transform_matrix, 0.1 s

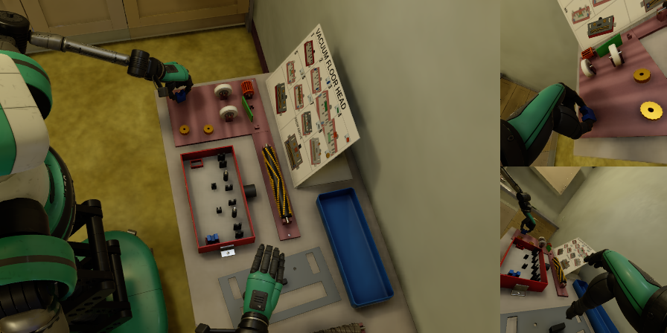R 481 -224 950, 32 56 -77, 36 68 64, 96, tips 15 -12 123, 21 106 124, 4 106 125, -13 107 122, -28 104 102. L 425 423 800, 1 -1 -100, -96 -29 0, 13, tips 15 -28 124, 16 -67 125, 7 -44 65, -10 -41 58, -21 -41 53. Base. Camera 295 -560 2171, 17 44 -88, 96 -27 5
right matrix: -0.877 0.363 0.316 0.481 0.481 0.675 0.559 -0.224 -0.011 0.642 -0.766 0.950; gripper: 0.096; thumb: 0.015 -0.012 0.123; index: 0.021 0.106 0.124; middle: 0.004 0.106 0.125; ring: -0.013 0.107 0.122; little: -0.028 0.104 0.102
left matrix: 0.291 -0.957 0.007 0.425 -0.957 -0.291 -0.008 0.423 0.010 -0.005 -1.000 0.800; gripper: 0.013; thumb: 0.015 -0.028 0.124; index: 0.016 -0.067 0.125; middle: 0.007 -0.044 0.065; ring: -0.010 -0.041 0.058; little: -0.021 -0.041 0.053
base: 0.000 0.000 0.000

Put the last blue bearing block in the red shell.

left matrix: 0.291 -0.957 0.008 0.425 -0.957 -0.291 -0.008 0.423 0.010 -0.005 -1.000 0.805; gripper: 0.000; thumb: 0.016 -0.038 0.122; index: 0.017 -0.057 0.123; middle: 0.007 -0.044 0.063; ring: -0.010 -0.041 0.057; little: -0.021 -0.041 0.051
